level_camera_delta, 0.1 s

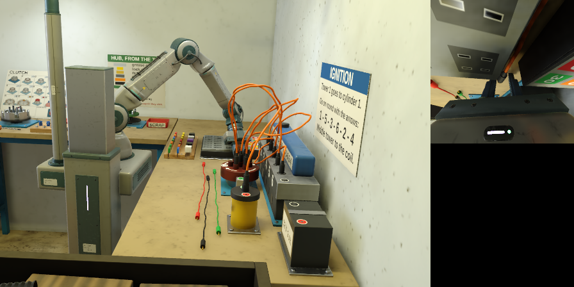R 132 496 1629, 19 81 -55, 94 0 34, 27. Base. Camera 512, 1 26 97, 100 -4 0

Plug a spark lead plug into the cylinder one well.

R501502499500500500501 B500500500
